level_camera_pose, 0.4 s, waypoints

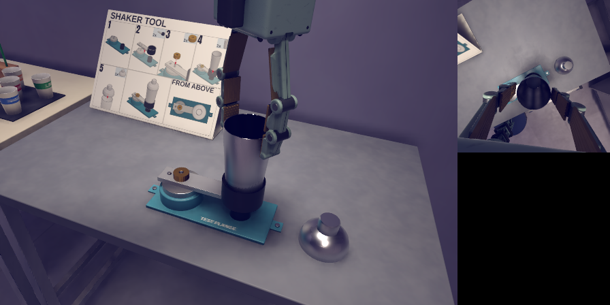R 48 264 461, 0 100 0, 57 0 -82, 100. Camera 467, 3 56 83, 100 -5 0
R512566365500600500557500418100

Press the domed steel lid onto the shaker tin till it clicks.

R512563365
